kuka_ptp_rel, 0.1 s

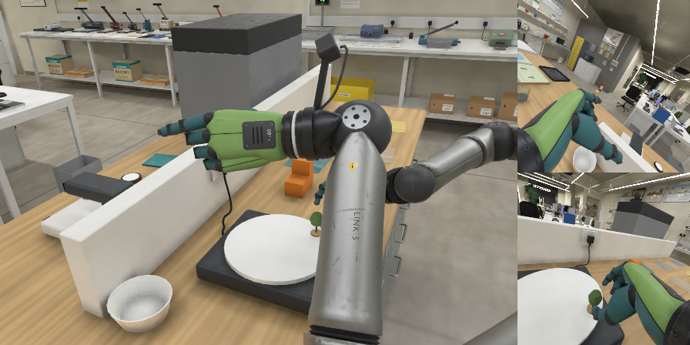R joints 75 7 -89 100 13 -86 115, 571 136 1031, 42 35 -84, 90 -28 33, 29, tips 15 16 124, 16 77 125, 6 43 74, -10 40 65, -22 39 59. L joints 38 64 -3 129 16 -94 116, 523 455 1325, 94 -1 -34, -9 -97 -21, 72, tips 15 12 123, 15 -105 124, 6 -44 75, -10 -40 66, -22 -39 60. Camera 60 713 1523, 71 -54 -46, -62 -78 -4

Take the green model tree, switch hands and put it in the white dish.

R: PTP_REL {A1 -0.31, A2 -0.43, A3 -0.46, A4 -1.20, A5 -0.40, A6 0.85, A7 0.29}
R: GRIP(34.2)
L: GRIP(71.5)
